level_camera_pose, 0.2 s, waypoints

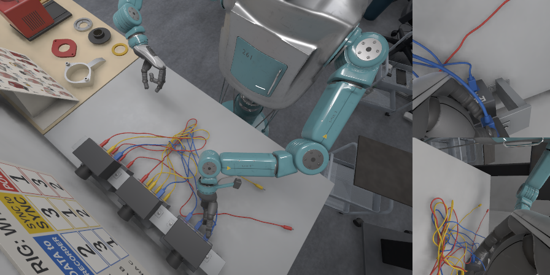R -175 605 434, -22 72 -66, 95 0 -31, 13, tips 15 27 124, 15 67 125, 6 43 74. L 32 673 -52, -9 2 -100, -2 -100 -2, 2, tips 16 -35 124, 16 -58 125, 7 -45 62. Base. Camera 809, 4 93 37, 100 -4 0
R456651359478572434595500469013t500500500i500500500m500500500 L508668237491502400498400498002t500500500i500500500m500500500 B500500500

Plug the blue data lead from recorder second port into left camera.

Rt500499500 Lt500501500i500499500
